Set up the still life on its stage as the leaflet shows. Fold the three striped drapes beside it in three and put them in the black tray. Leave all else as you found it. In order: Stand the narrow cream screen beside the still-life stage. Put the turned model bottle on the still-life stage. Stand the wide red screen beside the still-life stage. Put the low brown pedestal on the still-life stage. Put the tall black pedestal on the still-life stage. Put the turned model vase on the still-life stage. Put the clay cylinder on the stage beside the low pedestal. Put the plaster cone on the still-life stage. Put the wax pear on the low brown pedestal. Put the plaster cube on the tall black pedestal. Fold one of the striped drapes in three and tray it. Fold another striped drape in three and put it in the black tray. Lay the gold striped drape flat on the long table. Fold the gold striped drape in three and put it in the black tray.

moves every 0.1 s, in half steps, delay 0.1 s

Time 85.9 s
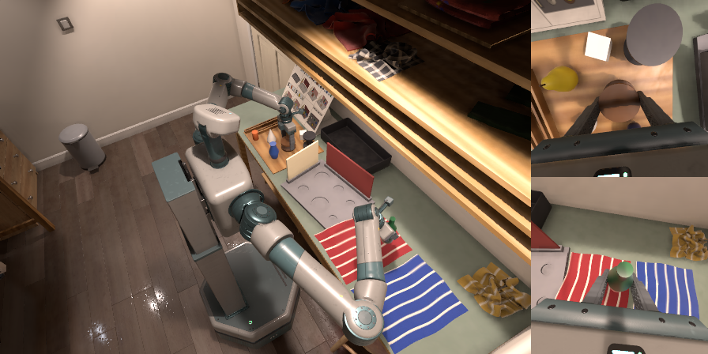C548 R595789425550583524544500410046e542737326 L501823595500600499544500410082e423732619

L497448501
L497430501
L498414499
L497396496e491456500
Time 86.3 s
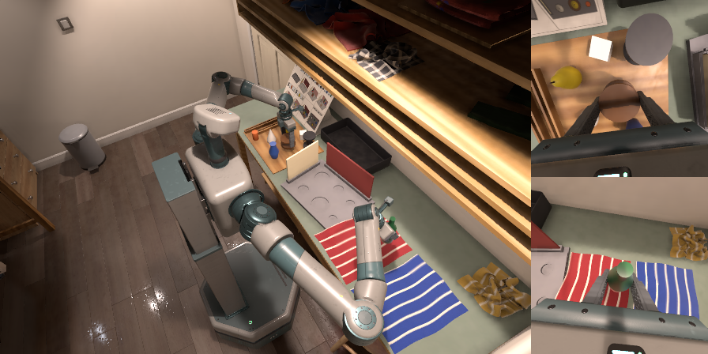C548 R595789425550583524544500410046e542737326 L501815595500600499544500410082e421728619

L496384491
L495378481
L493378468
L488384452
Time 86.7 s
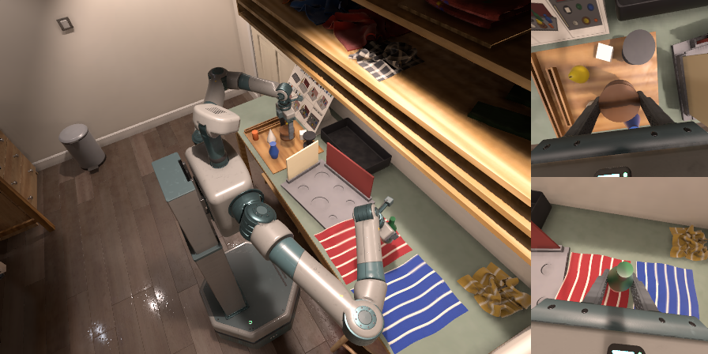C548 R595789425550583524544500410046e542737326 L501800594500600499544499410082e419723619

L486390439
L484396427
L486402419e527450492
L492412408
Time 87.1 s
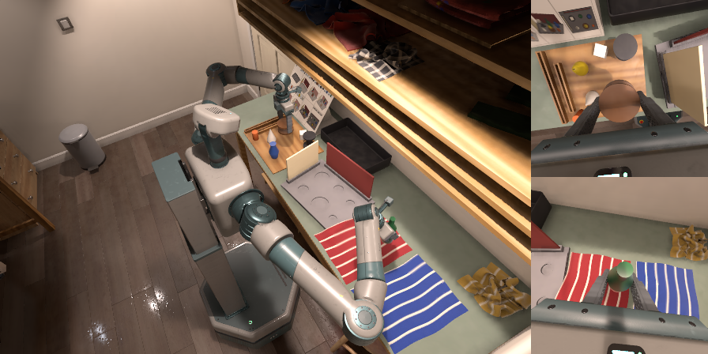C548 R595789425550583524544500410046e542737326 L499782586500600500544500410082e420716619

L501424400
L516442390
L528460385
L536476383
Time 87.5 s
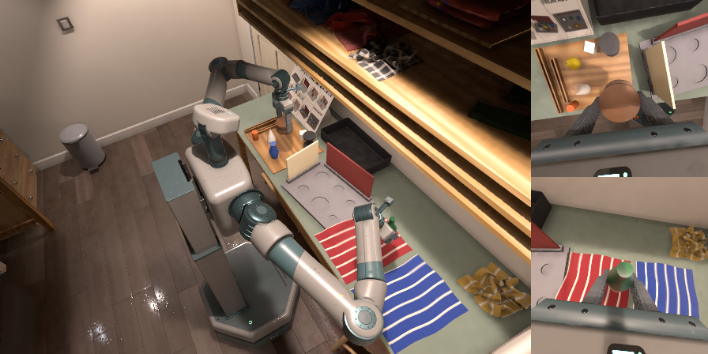C548 R595789425550583524544500410046e542737326 L499770571500600500544500410082e427708617

L543488382e613460467
L546494381
L548496382
L548498382
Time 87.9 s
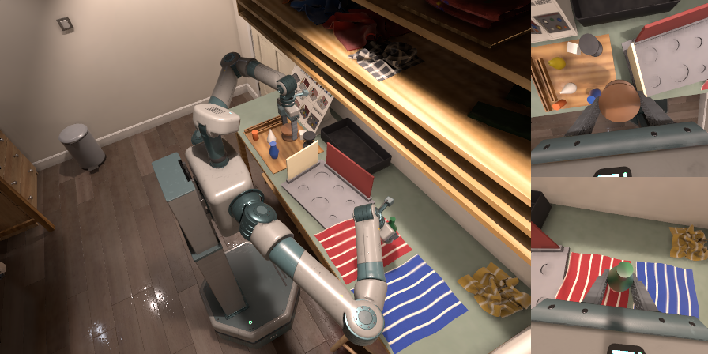C548 R595789425550583524544500410046e542737326 L505767553499600500544500410082e445702612

L548498382
L548498382
L548498382
L548498382e609474424
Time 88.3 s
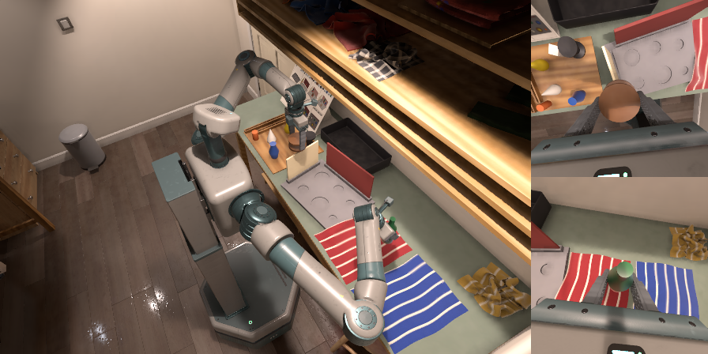C548 R595789425550583524544500410046e542737326 L513767535499600500544500410082e463698603

L547500384
L546510386
L547524389
L544544397
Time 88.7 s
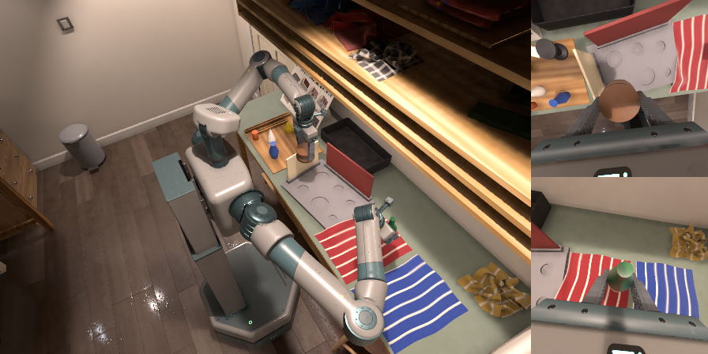C548 R595789425550583524544500410046e542737326 L521767516499600500544500410082e480694591

L544562405
L539580419
L533594429
L528604442
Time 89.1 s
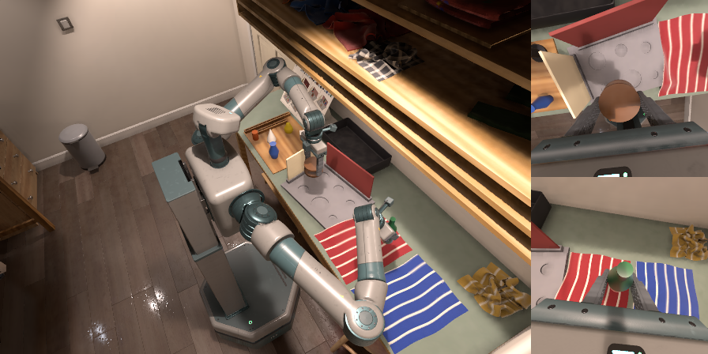C548 R595789425550583524544500410046e542737326 L528776501499600500544500410082e495698578

L523610451e553570454
L519616462e545570461
L513618473
L507614483
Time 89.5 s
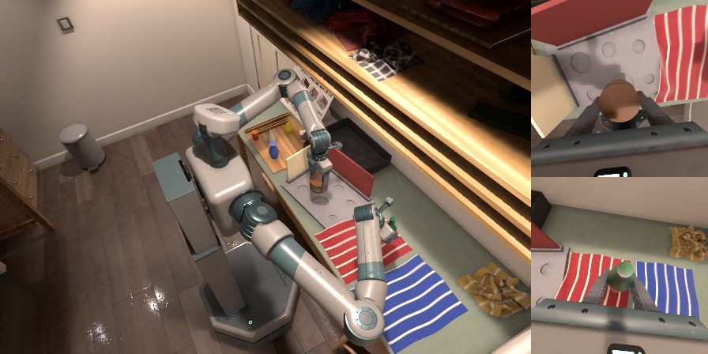C548 R595789425550583524544500410046e542737326 L533795491499600500544500410082e505711569

L501604494
L497588496
L496572500
L497554501
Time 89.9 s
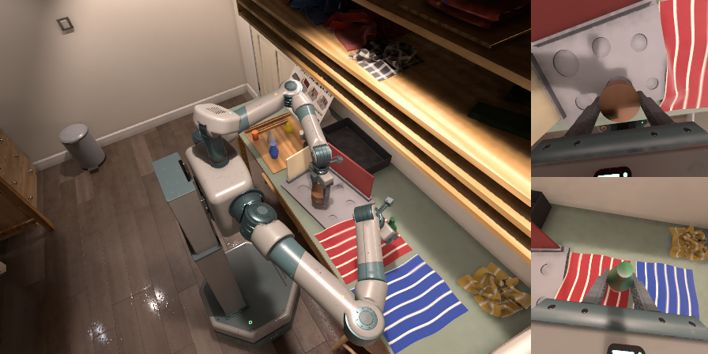C548 R595789425550583524544500410046e542737326 L534810490499600500544500410082e508719568

L497538501
L497522501
hold
hold
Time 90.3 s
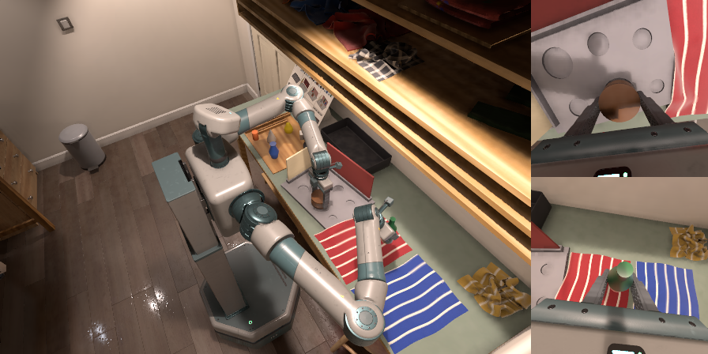C548 R595789425550583524544500410046e542737326 L534818490500600499544500410082e508725567

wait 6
L498498503
L498500503
L498502503
L497504501
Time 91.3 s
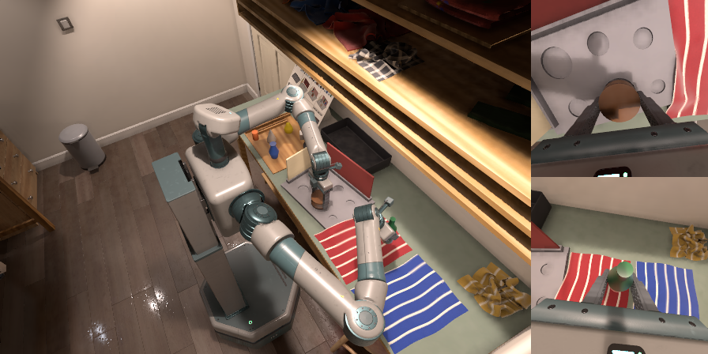C548 R595789425550583524544500410046e542737326 L534818490500600499544500410082e508725567

L497504501
L498504499
L497504501
L497506501
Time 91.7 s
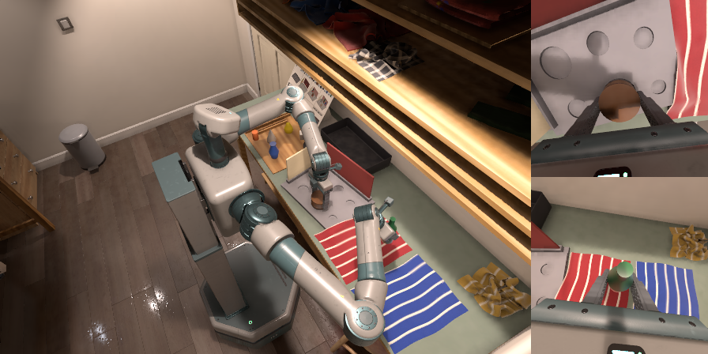C548 R595789425550583524544500410046e542737326 L534819490500600499544500410082e508726567

L497506501
L497506501
L497506501
L497506501
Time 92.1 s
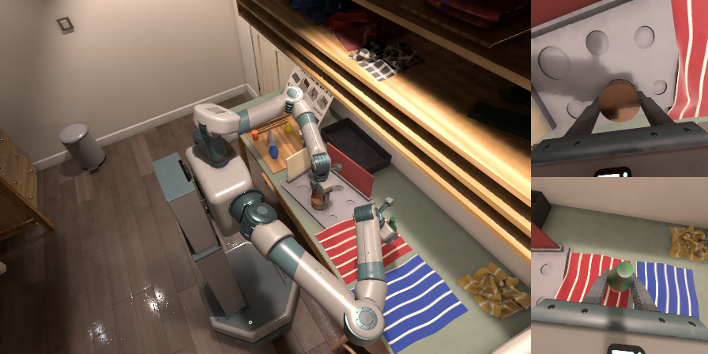C548 R595789425550583524544500410046e542737326 L534820490500600499544500410082e508727567

hold
L497504501
L498504499
L498506499
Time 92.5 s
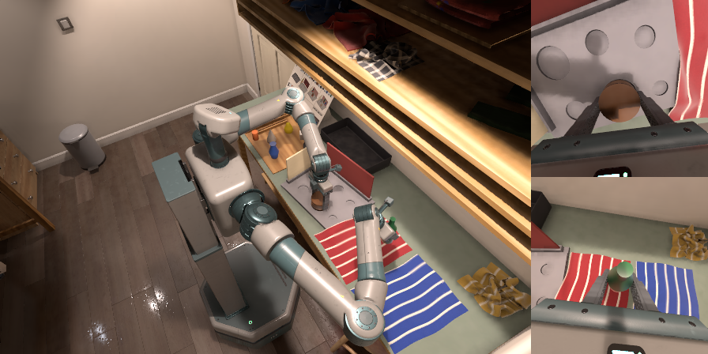C548 R595789425550583524544500410046e542737326 L534822490500600499544500410082e508728567

hold
L497498501
hold
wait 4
L497498501500500500517
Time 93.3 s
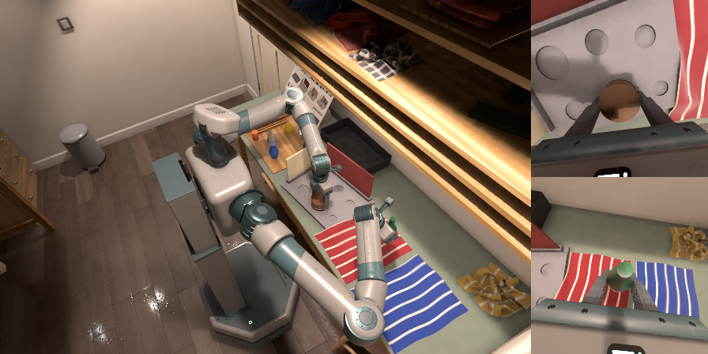C548 R595789425550583524544500410046e542737326 L534822490500600499544500410082e508728567

hold
hold
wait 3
L497490501
L497482501
